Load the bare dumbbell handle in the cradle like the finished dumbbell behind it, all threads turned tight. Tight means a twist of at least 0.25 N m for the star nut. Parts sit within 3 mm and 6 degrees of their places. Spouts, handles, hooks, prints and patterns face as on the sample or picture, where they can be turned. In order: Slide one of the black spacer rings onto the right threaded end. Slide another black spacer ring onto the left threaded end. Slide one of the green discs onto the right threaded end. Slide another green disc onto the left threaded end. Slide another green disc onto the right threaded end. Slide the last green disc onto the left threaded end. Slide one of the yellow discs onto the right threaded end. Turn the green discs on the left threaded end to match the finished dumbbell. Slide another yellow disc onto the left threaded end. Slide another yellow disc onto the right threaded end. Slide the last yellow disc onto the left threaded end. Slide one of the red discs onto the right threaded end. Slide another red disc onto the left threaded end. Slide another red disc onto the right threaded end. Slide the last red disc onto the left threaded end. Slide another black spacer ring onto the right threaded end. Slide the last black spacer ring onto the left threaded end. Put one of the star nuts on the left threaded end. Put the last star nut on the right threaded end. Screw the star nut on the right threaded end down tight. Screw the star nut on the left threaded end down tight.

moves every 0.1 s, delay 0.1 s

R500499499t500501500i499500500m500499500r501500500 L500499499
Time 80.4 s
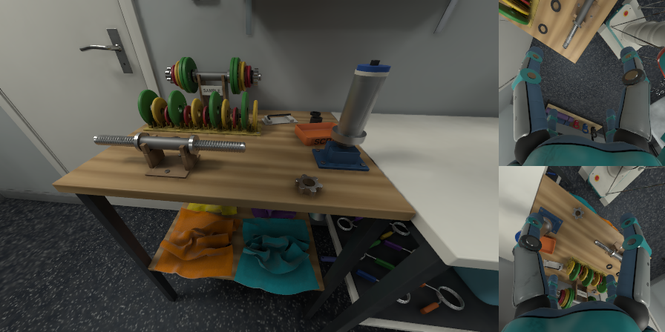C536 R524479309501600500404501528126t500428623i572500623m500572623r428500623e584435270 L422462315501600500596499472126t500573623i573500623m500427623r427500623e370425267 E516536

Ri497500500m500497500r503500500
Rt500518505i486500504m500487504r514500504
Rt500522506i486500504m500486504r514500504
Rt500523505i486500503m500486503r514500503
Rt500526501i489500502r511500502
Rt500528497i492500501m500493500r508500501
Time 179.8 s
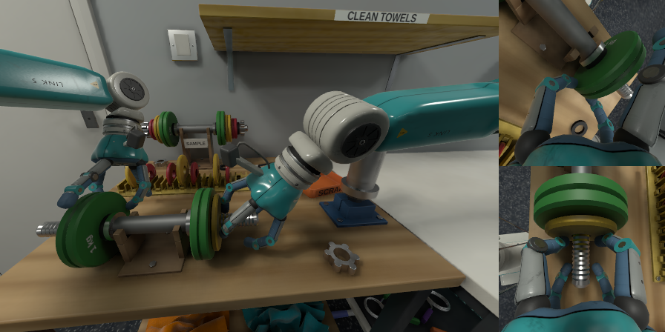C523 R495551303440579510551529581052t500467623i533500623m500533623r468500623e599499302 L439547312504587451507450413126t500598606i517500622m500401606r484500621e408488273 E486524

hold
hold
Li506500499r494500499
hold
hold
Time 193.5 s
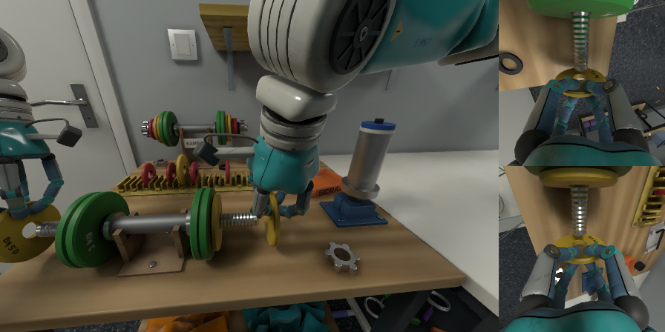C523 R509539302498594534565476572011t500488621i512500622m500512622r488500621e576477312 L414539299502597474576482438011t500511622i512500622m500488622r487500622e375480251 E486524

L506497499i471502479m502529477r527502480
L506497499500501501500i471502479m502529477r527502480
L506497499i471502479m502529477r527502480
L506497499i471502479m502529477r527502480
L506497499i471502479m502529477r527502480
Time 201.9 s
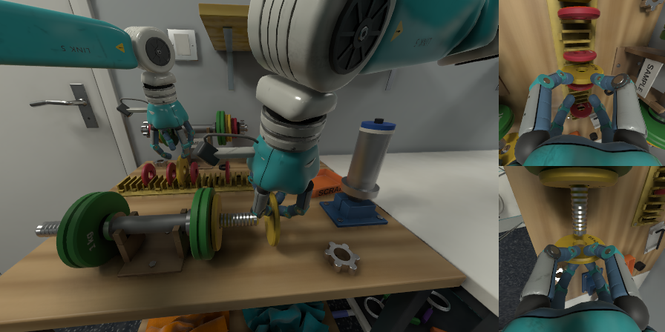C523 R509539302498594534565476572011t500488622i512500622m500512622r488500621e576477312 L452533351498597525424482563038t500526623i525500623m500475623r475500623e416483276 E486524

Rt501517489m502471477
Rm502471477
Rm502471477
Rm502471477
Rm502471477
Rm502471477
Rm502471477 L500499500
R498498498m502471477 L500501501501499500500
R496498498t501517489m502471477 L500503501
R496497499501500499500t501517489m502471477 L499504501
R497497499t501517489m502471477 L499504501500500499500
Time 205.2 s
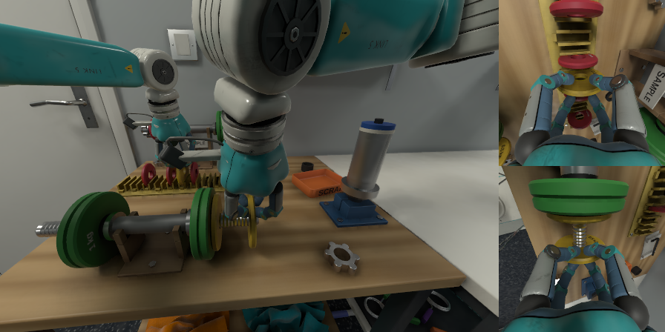C523 R499539301500594534565474572011t500488622i512500622m500512622r488500621e563478312 L452541353498597526424482562025t500519623i520500623m500480623r480500624e419486276 E486524

R486497498t501517489m502471477 Lt500493497i490500496m500510496r511500495
R492497498t501517489m502471477 Lt500487492i481500488m500520488r520500487
Rt501517489m503471477 Lt500484490i478500485m500522485r523500484
Rt501517489m503471477 Lm500521487r522500486
Rt501517489m503471477
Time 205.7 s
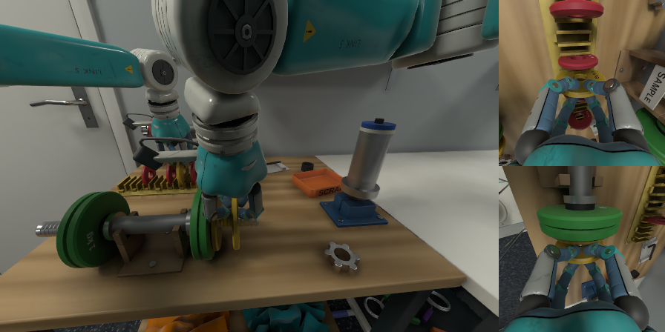C523 R495539300500594534564474572011t500488622i512500622m500512622r488500621e560478312 L452541353498597526424482562011t500512622i512500622m500488622r488500622e419486276 E486524

Rt501517489m503471477 Lt500485491i479500486m500521486r522500485
Rt501517489m503471477 Li478500486m500522486
Rt501517489m503471477 Lt500484490i478500485r523500484
Rt501517489m503471477 Li477500485m500523485r524500484
Rt501517489m503471477 L500496499i476500484m500523484
Rt501517489m503471477 Lm500524484r525500483
Rt501517489m503471477 Lt500483489i475500483m500524483r525500482
Rt501517489m503471477 L501496499m500525483r526500482
Rt501517489m503471477 Lt500482488i474500482m500525482r526500481
Rt501516489i472500479m502472478r525500483 Li474500481m500526481r527500480
R500499499t500508495i485500491m502485491r513500493 L500493499t500481488i473500481m500527481
R499499499t500499500i500500501m500500501r500500501 L500486498t500481487i473500480m500527480r528500479
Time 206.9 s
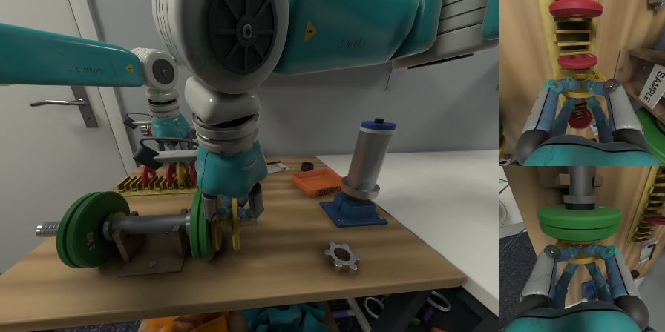C523 R495539300500594534565474572011t500488621i512500622m500512622r488500621e560478312 L452541354498597526424482562011t500512622i512500622m500488622r488500622e419486276 E486524

Rt500498500i502500500m500502500r498500500 L500477493501502501500i472500479
R499498499t500497500i503500500m500503500r497500500 L501469485500507502500
Rt500497500i504500499m500503499r497500499 L501467476500517505500
Rt500491500i511500500m500509500r491500500 L501470468500528508500
R500495497t500483501i522500501m500519500r481500500 L498478468498536510500
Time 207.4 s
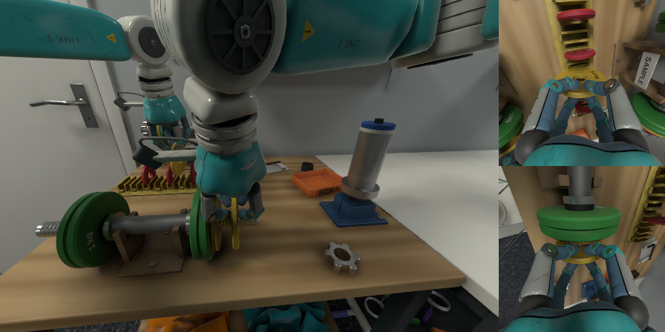C523 R494539301500594534565474572019t500484622i514500621m500516622r484500622e559478312 L452527346498596527438478575011t500512622i512500622m500488622r488500622e408480274 E486524

R501489495i524500501r483500501 L494484473497539511500
R504486495499499504500i523500500m500511501r489500501 L491489478497541511500
R507486495497497510500t500493501i516500500 L488493481497542511500
R513492499494495517500t500497501i501500501 L484496483496542511500
R519500503491494523500t500499500i494500501 L482499485496542511500
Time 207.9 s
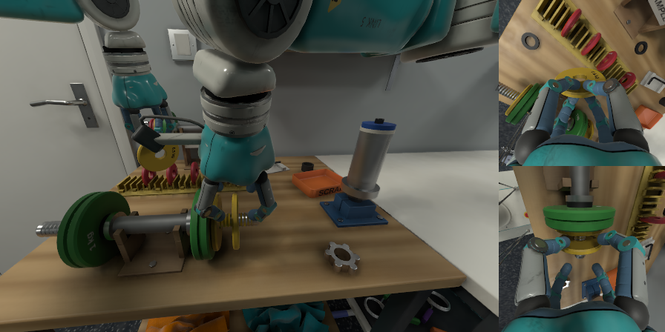C523 R496534299488594531564483575053t500467623i541500622m500533623r467500623e572477313 L448522333497597523512477597011t500512622i512500622m500488622r488500622e398475270 E486524

R521504505490493527500t500501500i491500501 L480501487495542511500
R520504506490492528500i494500500 L479502487495542511500
R517510506492494523500 L478501487494542511500
R511519506495496516500 L478501487494542510500
R504528506497497509500 L478501488494542510500
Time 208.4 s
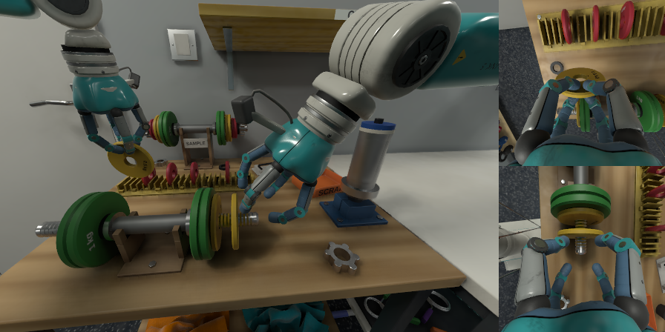C523 R504537301447584513554522581053t500467623i533500623m500533623r467500623e604485303 L437524327493598518576493565011t500512621i512500622m500488622r488500622e390473265 E486524

R499533506499499504500 L479501489493541509500
R492525503 L478501488491541507500
R484511500 L477503485488541505500
R482502498 L475505481486540501500
R484498497 L474506477483538496500
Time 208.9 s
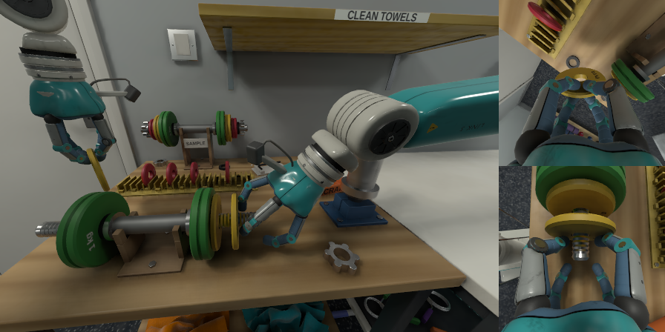C523 R501551304440579509550529582052t500468623i533500623m500533623r467500623e604497301 L423526319491599506598510483011t500512621i512500622m500488622r488500622e382471259 E486524

R489497498 L474508474482534493500
Rt500499500 L475510473483529491500
L482512473485520492500
L492514474489509495500
L500514478494502497500
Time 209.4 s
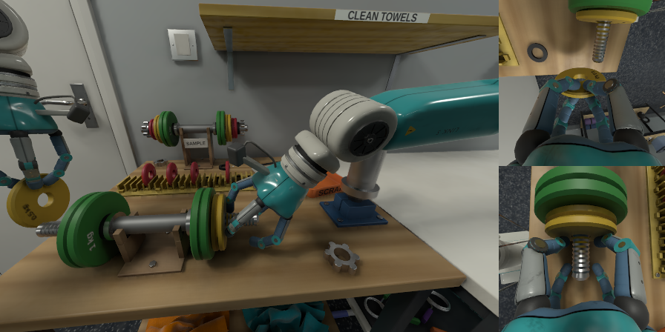C523 R497550303440579509550529582052t500468623i532500623m500533623r467500623e601497302 L411533304501598478577485438011t500512621i512500622m500488622r488500622e376475252 E486524

L505511484
L505506491
R500499499 L503501496
Rt500499501
hold
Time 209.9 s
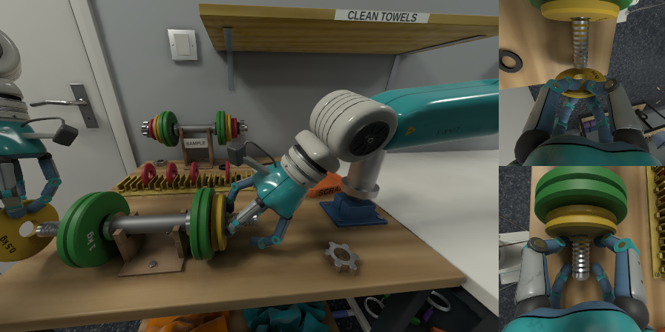C523 R497550303440579509550529582052t500468623i532500623m500533623r467500623e601497302 L413539298503597475576482438011t500512621i512500622m500488622r488500622e374477251 E486524

hold
Rt500498500
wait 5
L500498499
Rt500498501 L500499499
hold
hold
hold
R505495499t500504500i496500500m500495500r505500500
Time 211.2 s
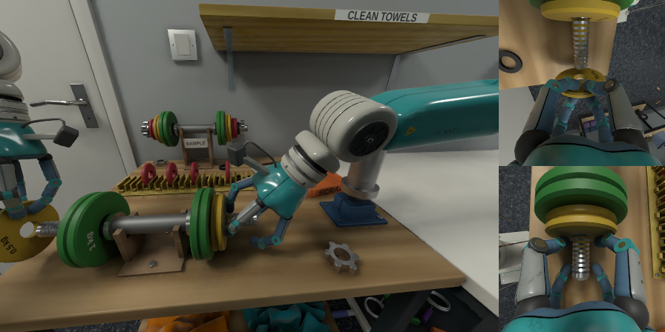C523 R497550303440579509550529582052t500468623i532500623m500533623r467500623e601497302 L413539298503597475576482438011t500512621i512500622m500488622r488500622e374477251 E486524

R509488498t500505500
R509472495t500506500i495500500m500495500e509479502
R507459495500500499500t500502500i498500500m500498500r502500500
R501462506502501495500t500510497i487500496m500486496r513500496
R494473520504503490500t500502500i498500500m500497500r502500500
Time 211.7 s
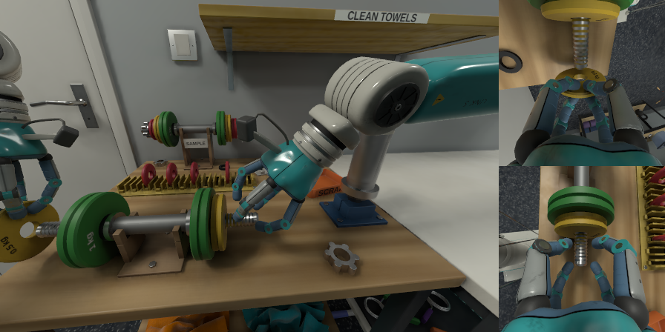C523 R501538303441580510551528582042t500473623i528500623m500528623r472500623e603486304 L413539298503597475576482438011t500512621i512500622m500488622r488500622e374478251 E486524

R486485537505504485500t500507498i492500498m500491497r508500498
R481494549506505482500t500497501i504500502m500504502r496500502
R480497553507506480500m500504501
R480498553508506480500t500496501
R480499552508505481500
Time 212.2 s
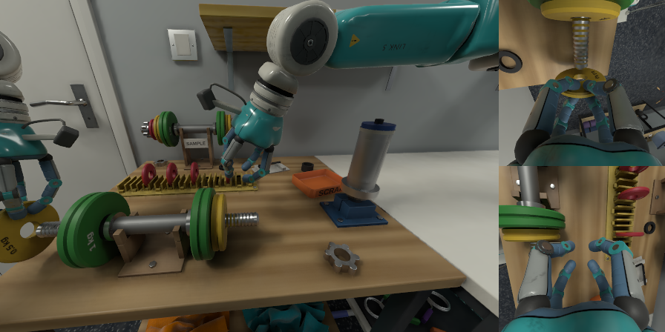C523 R494533324467592522562504579034t500476623i524500623m500523623r476500623e584478311 L413539298503597475576482438011t500512621i512500622m500488622r488500622e374478250 E486524

R481501550507505482500
R486505543506504487500
R491510535504502491500
R496511525503501496500
R498510514
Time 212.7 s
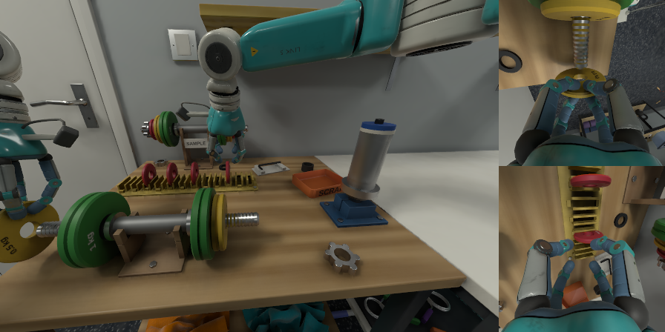C523 R485536351497594533565476573038t500475623i526500623m500526623r474500623e555475311 L413539298503597475576482438011t500512621i512500622m500488622r488500622e374478250 E486524

R500505506
R500500501500500500500
R500498499
hold
hold
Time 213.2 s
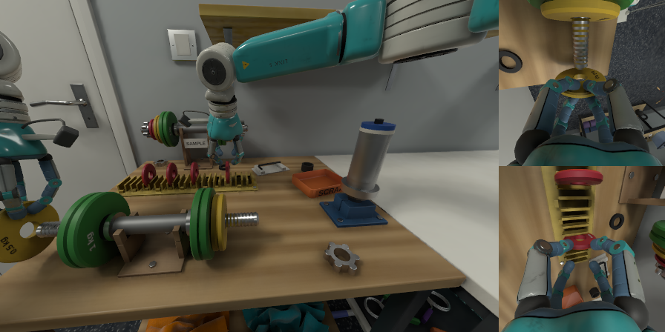C523 R485538354497594534565476572038t500474623i526500623m500526623r474500623e554476311 L413539298503597475576482438011t500512621i512500622m500488622r488500622e374478250 E486524

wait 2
R500500499 L502497499
R501502499 L504497500500500501500
R501504500 L505497500
R500504501 L504497499t500482488i472501478m499528479r528501480
R499504500 L503498499
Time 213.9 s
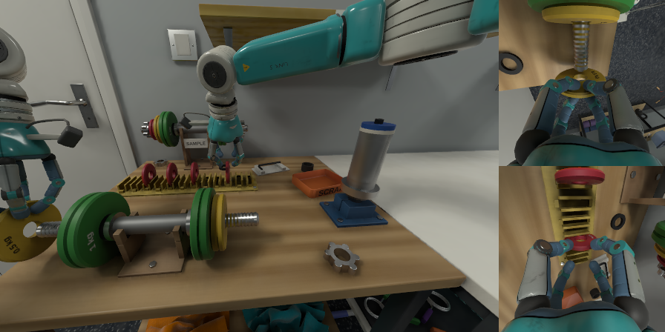C523 R485540354497594534565476572038t500474623i526500623m500526623r474500623e554478311 L414539299502597475576482438011t500512621i512500622m500488622r488500622e375478251 E486524

R500503500 L503498499
R501504501 L504498499500501501500
R501504501 L504497499
R500504501 L503497499
R500503501 L503497499
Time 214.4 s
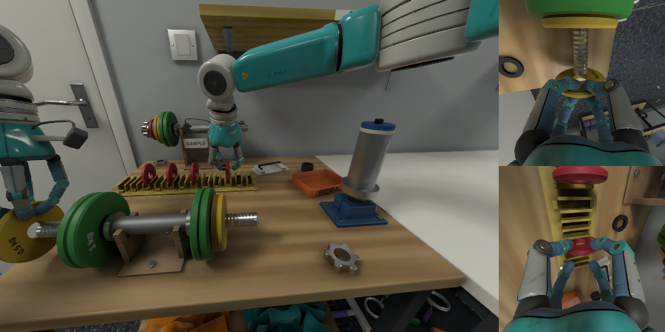C523 R485543355497594534565476572038t500474623i526500623m500526623r474500623e553479311 L416539298501597475576483437011t500512621i512500622m500488622r488500622e376478252 E486524

R500504501 L504497499
R500504501 L505497500
R500503500 L505498500
L505498500
R501499500 L506497499
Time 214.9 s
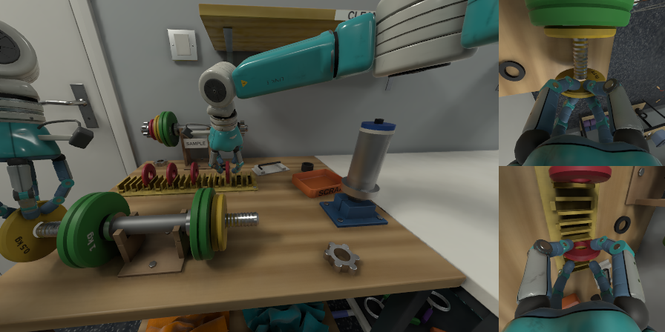C523 R485546356497594534565476572038t500474623i526500623m500526623r474500623e552481310 L418539299501597475576483437011t500512621i512500622m500488622r488500622e377478253 E486524

L506497499
L506497500
L506497500
L505497499
L503497499
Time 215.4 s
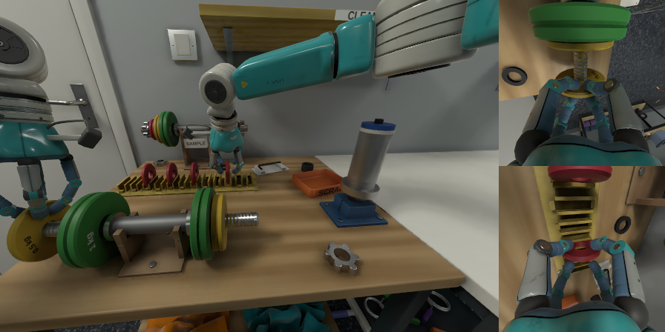C523 R485546356497594534565476572038t500474623i526500623m500526623r474500623e552481310 L421539299501597475576483437011t500512621i512500622m500488622r488500622e378478255 E486524

hold
Li472501478m499528479r528501480
Li472501478m499528479r528501480
Rt500505500i495500500m500495500r505500500 L502498499i472501478m499528479r528501480
Rt500512500i488500500m500488500r512500500 L508498500i472501478m499528479r528501480
Rt500512500i488500500r512500500 L513497500i472501478m499528479r528501480
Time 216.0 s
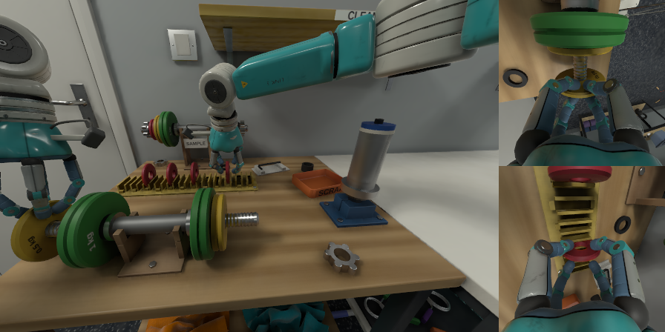C523 R485546356497594534565476572031t500479623i522500623m500522623r478500623e552481310 L423539299501597475576483437011t500512622i512500622m500488622r488500622e379479255 E486524

Rt500510500i488500500m500488500r511500500 L516497501i472501478m499528479r528501480
Rt500506497i490500495m500490496r510500495 L514497500i471501478m499528479r528501480
Rt500514492i480500488m500480488r521500488 L508497500i471501478m499528479r528501480
Rt500521485i471500478m500472478r529500478 Li471501478m499528479r528501480
Rm500473480 Li471501478m499528479r528501480
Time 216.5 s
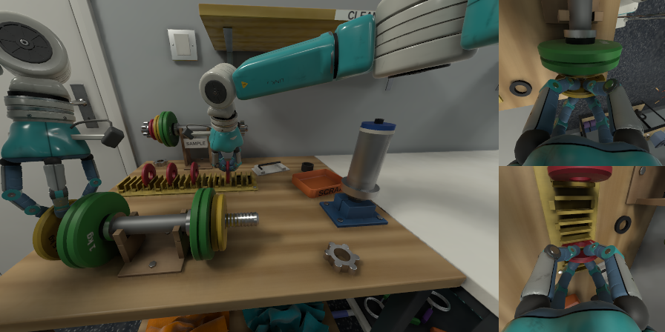C523 R485546356497594534565476572011t500488622i512500622m500512622r488500622e552481310 L428539299501597475576483437011t500512621i512500622m500488622r488500622e382479258 E486524

Rm500473480r527500480 Li471501478m499528479r528501480
Ri472500479 Li471501478m499528479r528501480
Li471501478m499528479r528501480
Li471501478m499528479r528501480
Li471501478m499528479r528501480
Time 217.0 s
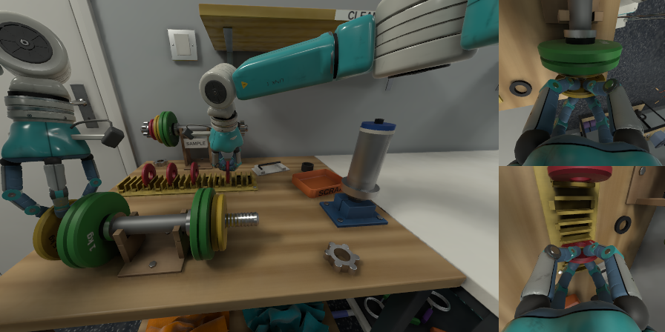C523 R485546356497594534565476572010t500489621i512500622m500512622r488500622e552481310 L428539300501597475576483437011t500512621i512500622m500488622r488500622e382479258 E486524

R500497499 Li471501478m499528479r528501480
R500496499 Li471501478m499528479r528501480
L501497499i471501478m499528479r528501480
Li471501478m499528479r528501480
L501497499500500501500i471501478m499528479r528501480
Lt500483489i473501479m499527480r526501481
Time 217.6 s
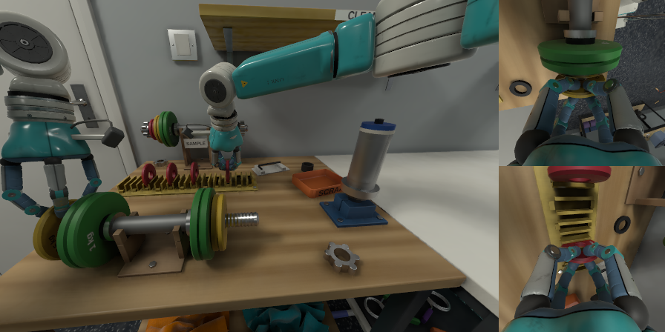C523 R485546356497594534565476572010t500489621i512500622m500512622r488500622e552481310 L428539299500597475576483437011t500512621i512500622m500488622r488500622e382479258 E486524

R501494499 L501499499t500491495i485501491m500514492r514501492
R500487498 Lt500501500i500500501m500500501r500500501
R501478493 L502498499t500502500i502500500m500498500r498500500
R502470485 Lt500503500i503500500m500497500r497500500
R504467473 Lt500503499i504500499m500497499r497500499
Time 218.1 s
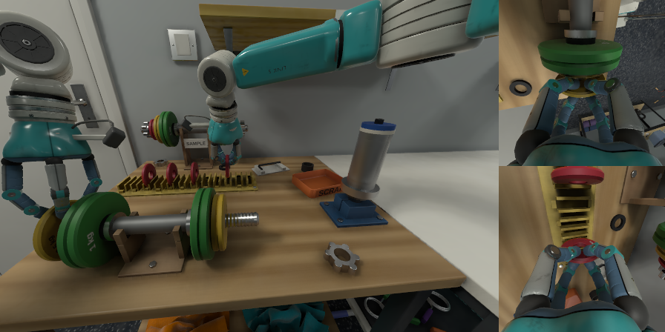C523 R485538353497594534565476572010t500489621i512500622m500512622r488500622e555476311 L428539300500597475576484437016t500515622i513500622m500485622r485500623e382479258 E486524

R506469462 Lt500509500i511500500m500491500r490500500
R513477455 L501495500t500517501i522500501m500481500r480500500
R521487452 L500488501i525500501m500482500r483500500
R529498451 L498485501502500496500i524500501m500489501r489500500
R535507451 L494486500504499490500t500506501i517500500r497500500
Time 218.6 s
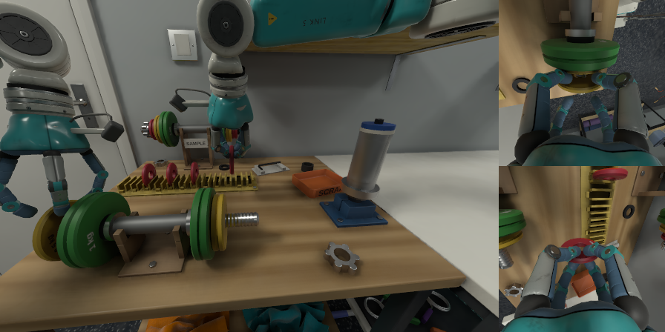C523 R494528329496594535565476572010t500489621i512500622m500512622r488500622e568469313 L428535300503597476576482437050t500531623i534500622m500467622r468500623e381477257 E486524

R536512453 L488492497507498483500i505500501
R534513456 L483500494511497477500t500501500i495500501
R526515460 L481504491513496473500i492500501
R517517465 L481505491513496472500t500499500i493500500
R509516473 L484511493511497476500
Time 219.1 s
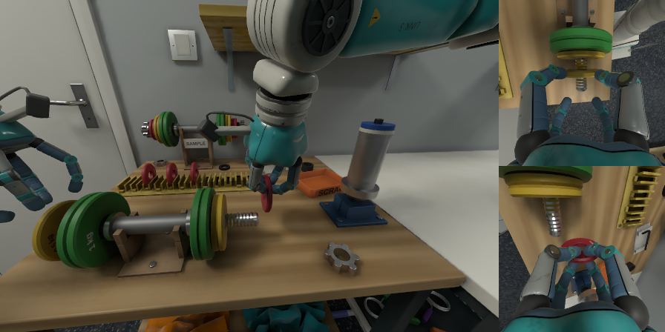C523 R510537307496594534565476572010t500489621i512500622m500512622r488500622e579474312 L420535298544589497568464436053t500533623i535500623m500467623r468500623e365483235 E486524

R502512482 L489520495508497483500
R499507490500501499500 L495528497505498491500
L500533499
L508526500500500499500
R501498500 L516512500
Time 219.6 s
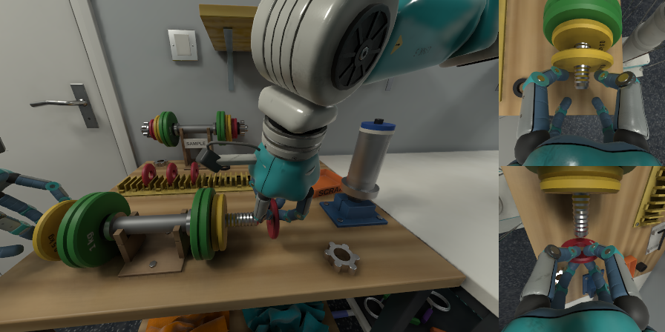C523 R510541302497594534565476572010t500489621i512500622m500512622r488500622e576477312 L419550297559581505563458434052t500532623i533500623m500467623r468500623e364493228 E486524

Ri472499479m501473479r527499480 L518502500
L517499500t500501500
Rt500519488i472499479r527499480 L512498500
Ri472499479r527499480 L506498500
Ri472499479m501473479r527499480 Lt500502501
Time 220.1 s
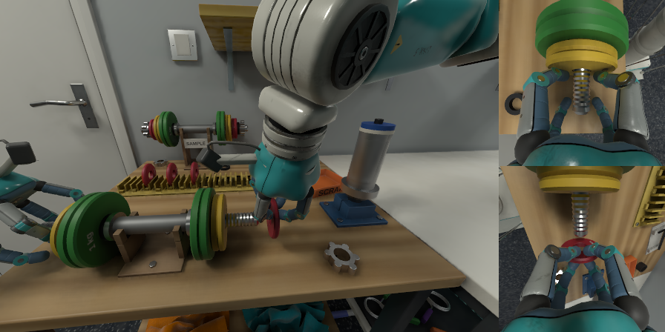C523 R510541302497594534565476572010t500489622i512500622m500512622r488500622e576477312 L425551298559581505563458435051t500531623i532500623m500467623r468500623e365495230 E486524

Ri472499479m501473479r527499480 Lt500503501i500500501
Ri472499479m501473479r527499480
Ri472499479m501473479r527499480 Lt500504501i501500501
Ri472499479m501472479r527499480
R501499500i472499479m501472479r527498480 Lt500505501
Ri472498479m501472479r527498480
R501499499i472498479m501472479r527498480
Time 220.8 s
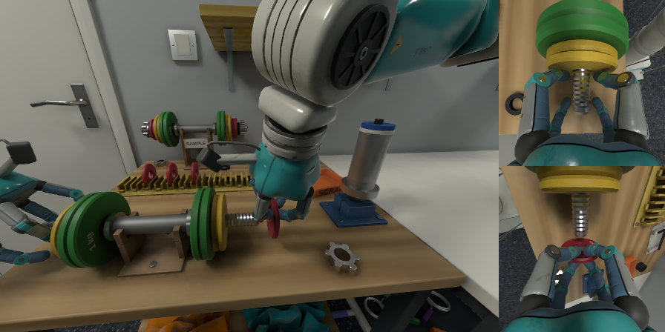C523 R510541302497594534565476572010t500489622i512500622m500512622r488500622e577477312 L425551298559581505563458434051t500531623i532500623m500467623r468500623e365495230 E486524

Ri472498479m501472479r527498480 Lt500506501
Ri472498479m501472479r527498480 Li502500500
Ri472498479m501472479r527498480 L501497499t500498501i496500500m500505500r504500500
Ri472498479m501472479r527498480 L497493499t500497501i495500500
R500498499i472498479m501472479r527498480 L492485499499498500500t500496500m500505500r504500500
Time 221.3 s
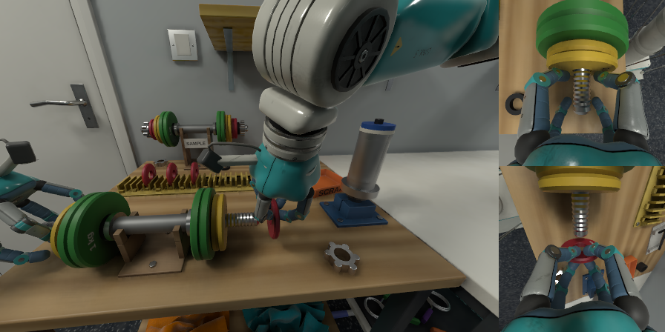C523 R510541302497594534565476572010t500489622i512500622m500512622r488500622e576477312 L425550298559581505563458434047t500530623i530500623m500470623r470500623e365494230 E486524

Ri472498479m501472479r527498480 L491470499495492500500t500495500i496500500m500505500r504500500
Ri472498479m501472479r527498480 L494459500489485501500t500493498i491500497m500509497r509500498e494473501
Ri472498479m501472479r527498480 L498464507484476502500t500485494i479500491m500521491r521500492
Ri472498479m501472479r527498480 L501476514481469504500t500496499i495500499m500505499r504500499
Rt500519487i472498479m501472479r527498480 L502487520481465506500t500504501i506500502m500495502r495500502
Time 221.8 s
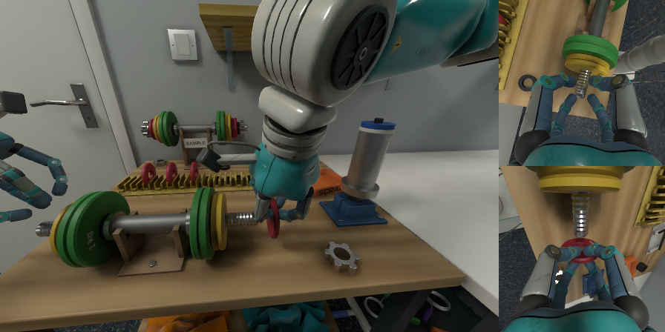C523 R510541302497594534565476572010t500489622i512500622m500512622r488500622e576477312 L422533301554584506581449471019t500517620i514500618m500485618r485500619e363483232 E486524

Ri472498479m501472479r527498480 L504494524482463507500
Ri472498479m501472479r527498480 L506497525483461506500t500505502i508500503
Ri472498479m501472479r527498480 L506498525484460506500t500502501
Ri472498479m501472479r527498480 L505498525486459506500
Ri472498479m501472479r527498480 L505498525488458505500
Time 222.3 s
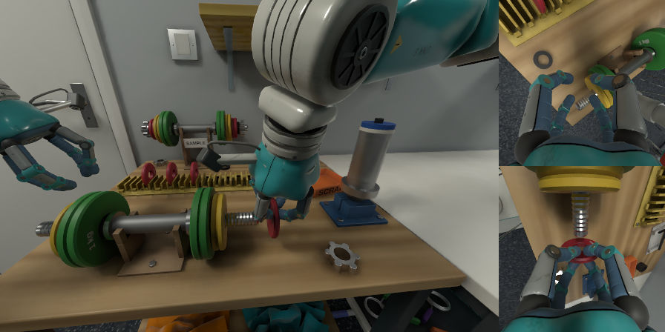C523 R510541302497594534565476572010t500489622i512500622m500512622r488500622e576477312 L424532315537592513579462548037t500526623i526500623m500475623r474500623e370478245 E486524

Ri472498479m501472479r527498480 L505499525489458504500
Ri472498479m501472479r527498480 L505499524490458503500
Ri472498479m501472479r527498480 L506498524492457503500
Ri472498479m501472479r527498480 L506498525494457503500
Ri472498479m501472479r527498480 L505498525496457503500
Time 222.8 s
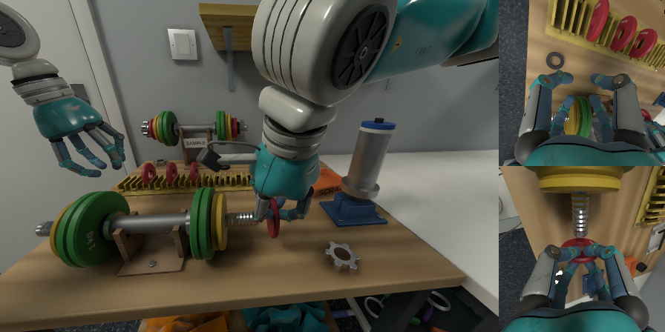C523 R510541302497594534565476572010t500489622i512500622m500512622r488500622e576477312 L427532330518597519519478596038t500526623i526500623m500475623r474500623e381474258 E486524

Ri472498479m501472479r527498480 L505499526498456502500
Ri472498479m501472479r527498480 L505501526500456501500
Ri472498479m501472479r527498480 L505503525501458499500
Ri472498479m501472479r527498480 L504506524501460497500e526501517
Ri472498479m501472479r527498480 L502509521501464496500
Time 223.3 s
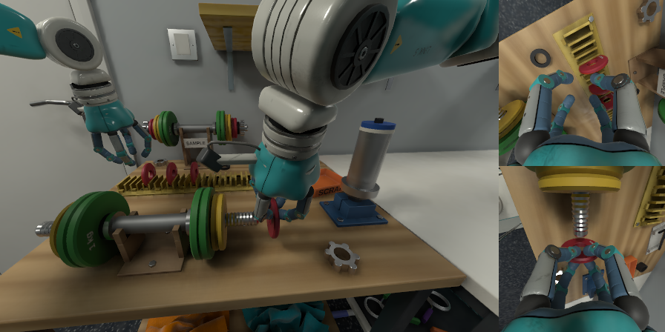C523 R510541302497594534565476572010t500489622i512500622m500512622r488500622e576477312 L428535344501597524444480580038t500526623i526500623m500475623r474500623e395474268 E486524

Ri472498479m501472479r527498480 L501510516501474497500
Ri472498479m501472479r527497480 L500509510501485498500
Ri472498479m501472479r527497480 L500504504501494499500
Ri472497479m501472479r527497480
Ri472497479m501472479r527497480 L500498499
